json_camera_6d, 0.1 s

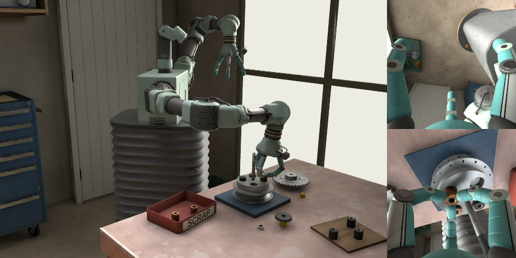R 256 172 1420, -16 95 27, -98 -17 4, 20, tips 0 -18 132, 16 9 132, -15 8 131. L 176 -275 1942, 0 97 26, -17 26 -95, 142, tips 0 82 147, 71 -41 147, -71 -41 147. Base. Camera 636, 0 -97 -26
{"right": {"position": [0.256, 0.172, 1.420], "rotation": [-0.080, 0.258, -0.963, -0.984, -0.172, 0.035], "gripper": 0.020, "thumb": [0.000, -0.018, 0.132], "index": [0.016, 0.009, 0.132], "middle": [-0.015, 0.008, 0.131]}, "left": {"position": [0.176, -0.275, 1.942], "rotation": [0.986, 0.044, -0.160, -0.166, 0.256, -0.952], "gripper": 0.142, "thumb": [0.000, 0.082, 0.147], "index": [0.071, -0.041, 0.147], "middle": [-0.071, -0.041, 0.147]}, "base": [0.000, 0.000, 0.000]}

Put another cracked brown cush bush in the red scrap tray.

{"right": {"position": [0.255, 0.155, 1.415], "rotation": [-0.079, 0.257, -0.963, -0.984, -0.173, 0.035], "gripper": 0.005, "thumb": [0.000, 0.002, 0.115], "index": [-0.010, -0.006, 0.104], "middle": [0.010, -0.006, 0.105]}, "left": {"position": [0.176, -0.275, 1.943], "rotation": [0.986, 0.043, -0.160, -0.166, 0.255, -0.953], "gripper": 0.142, "thumb": [0.000, 0.082, 0.147], "index": [0.071, -0.041, 0.147], "middle": [-0.071, -0.041, 0.147]}, "base": [0.000, 0.000, 0.000]}
